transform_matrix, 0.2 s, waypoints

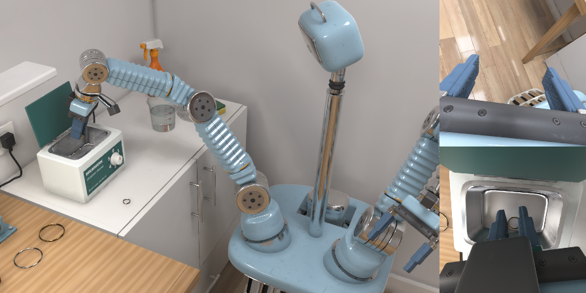R 330 -638 164, 10 -34 -94, -96 -28 0, 19. L 352 253 115, 61 -42 -68, -48 -87 11, 94. Camera 1245 274 921, -75 -37 -55, -45 89 0
right matrix: 0.262 -0.960 0.097 0.330 -0.899 -0.279 -0.337 -0.638 0.351 0.001 -0.936 0.164; gripper: 0.019
left matrix: 0.633 -0.483 0.605 0.352 -0.262 -0.869 -0.419 0.253 0.729 0.107 -0.676 0.115; gripper: 0.094

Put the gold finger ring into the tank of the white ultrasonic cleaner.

right matrix: 0.265 -0.960 0.089 0.329 -0.911 -0.279 -0.304 -0.642 0.317 0.000 -0.948 0.127; gripper: 0.012
left matrix: 0.632 -0.483 0.606 0.352 -0.262 -0.869 -0.420 0.253 0.729 0.107 -0.676 0.115
